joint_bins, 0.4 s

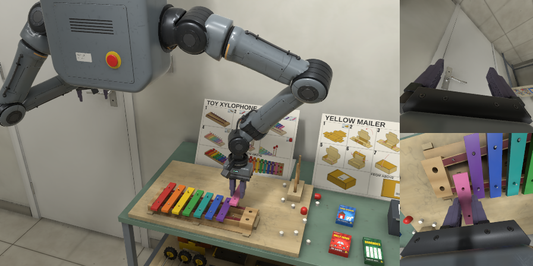R joints 14 72 -81 116 -31 -41 109, 156 -340 99, 0 0 -100, 2 100 0, 25. L joints -26 30 -6 138 32 -90 25, 347 365 313, 39 27 -88, -57 82 0, 94. Torso joints 656. Base. Camera -972 -651 944, 83 33 -46, 36 -93 -3

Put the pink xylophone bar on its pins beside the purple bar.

108 137 115 131 171 126 100 3 128 128 128 128 128 128 128 255 128 128 128 128
